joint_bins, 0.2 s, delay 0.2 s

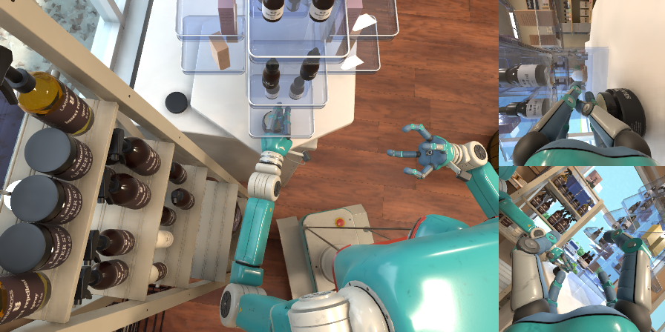R joints -7 9 -20 106 120 -61 -13, 310 -39 1017, 15 90 40, 97 -20 10, 84, tips 0 -49 123, 48 0 123, 0 48 123, -48 0 123. L joints -3 26 -20 106 -135 7 -157, 489 215 925, 90 -43 -7, -35 -62 -71, 0, tips 0 -19 113, 10 0 129, 0 -23 130, -15 0 130. Torso joints 523. Camera 173 369 1784, 21 -4 -98, -18 -98 0

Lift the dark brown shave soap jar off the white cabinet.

128 128 128 128 128 128 128 169 128 128 128 128 128 128 128 128 128 128 128 128 128 128 128 128 128 128 128 0 128 128 128 128 128 128 128 128 128 128 128 127 128
